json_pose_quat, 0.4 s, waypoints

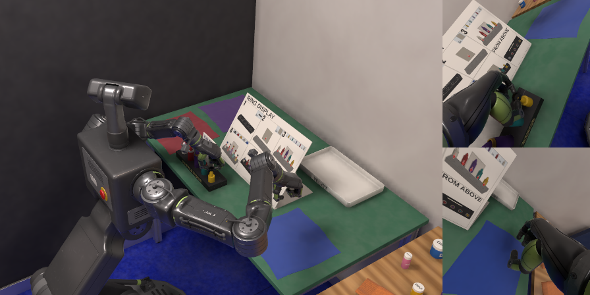R 473 -322 173, 3 -6 -100, 99 -15 4, 15, tips 17 25 106, 18 68 108, 6 44 74, -10 40 66, -21 39 59. L 412 50 80, 3 -1 -100, -79 61 -3, 8, tips 17 -30 107, 18 -63 108, 7 -45 64, -10 -42 57, -21 -41 52. Base. Camera -470 -1260 1347, 47 66 -59, 82 -57 1
{"right": {"position": [0.473, -0.322, 0.173], "rotation": [0.031, 0.758, 0.652, -0.009], "gripper": 0.015, "thumb": [0.017, 0.025, 0.106], "index": [0.018, 0.068, 0.108], "middle": [0.006, 0.044, 0.074], "ring": [-0.010, 0.040, 0.066], "little": [-0.021, 0.039, 0.059]}, "left": {"position": [0.412, 0.050, 0.080], "rotation": [0.012, -0.439, 0.898, -0.010], "gripper": 0.008, "thumb": [0.017, -0.030, 0.107], "index": [0.018, -0.063, 0.108], "middle": [0.007, -0.045, 0.064], "ring": [-0.010, -0.042, 0.057], "little": [-0.021, -0.041, 0.052]}, "base": [0.000, 0.000, 0.000]}

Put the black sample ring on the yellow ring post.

{"right": {"rotation": [0.032, 0.757, 0.652, -0.009], "thumb": [0.017, 0.025, 0.107], "middle": [0.006, 0.044, 0.073], "little": [-0.021, 0.040, 0.059]}, "left": {"position": [0.411, 0.049, 0.066], "rotation": [0.011, -0.439, 0.899, -0.010], "gripper": 0.000, "thumb": [0.018, -0.033, 0.105], "index": [0.018, -0.058, 0.106], "ring": [-0.010, -0.041, 0.058]}}
